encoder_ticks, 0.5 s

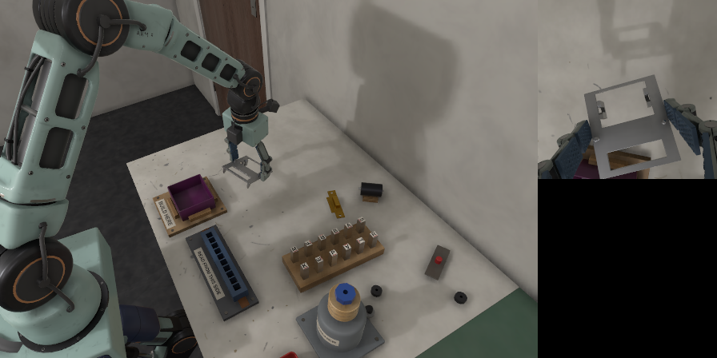R joints -34 37 -6 99 15 42 -10, 476 289 89, 0 13 -99, 47 -88 -11, 97. Torso joints 312. Base. Camera 275 -428 779, 23 66 -71, 92 -39 -6
1658,2471,1977,3170,2221,2524,1937,97,312,0,0,2048

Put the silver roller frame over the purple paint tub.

1531,2471,1881,3166,2211,2563,2230,93,312,0,0,2048
